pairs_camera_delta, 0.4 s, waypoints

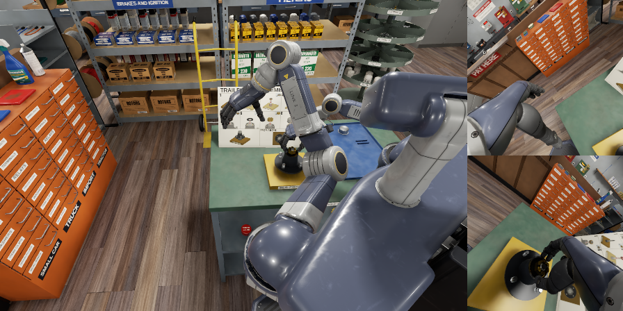R 247 -28 993, 2 73 69, -100 -1 4, 40, tips 15 19 124, 23 74 126, 6 74 125, -10 40 66, -22 39 59. L 33 -115 758, 9 67 74, 100 -5 -8, 96, tips 15 12 123, 21 -106 124, 4 -106 125, -13 -107 122, -28 -104 102. Base. Camera 813, -2 -73 -69

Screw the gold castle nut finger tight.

R: position x=-1 y=+0 z=+0 rotation rx=-0.9 ry=-34.6 rz=-32.4 grip=-1 thumb thumb_x=+0 thumb_y=+0 thumb_z=+0 middle middle_x=+0 middle_y=+0 middle_z=+0 ring ring_x=+0 ring_y=+0 ring_z=+0 little little_x=+0 little_y=+0 little_z=+0 | L: position x=+0 y=+0 z=+0 rotation rx=+0.1 ry=+0.0 rz=+0.0 | base forward=+0 left=+0 turn_left=+0.0
